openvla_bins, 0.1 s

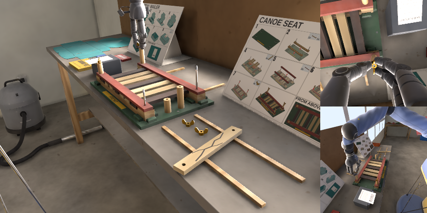R -86 -280 1242, 7 90 43, -31 -39 87, 3, tips 0 -15 176, 15 10 177, -15 11 178. Base. Camera 1244, -8 -90 -43

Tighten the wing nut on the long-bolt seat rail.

128 128 129 132 162 144 0 128 128 128 128 128 128 128 128 128 128 128 128
